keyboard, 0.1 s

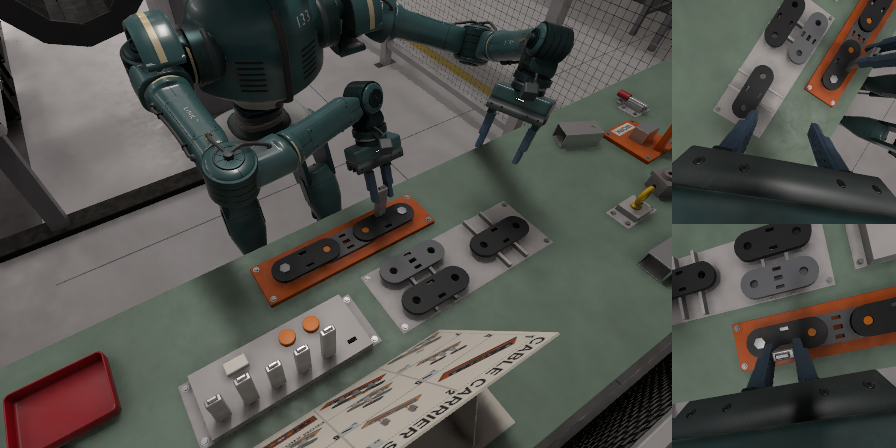R 95 647 624, 22 91 -34, -85 1 -52, 25. L 330 558 663, -24 92 -30, -78 0 62, 70. Base. Camera 746, 0 77 64, 100 1 0

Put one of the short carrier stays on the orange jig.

R> f2 x11
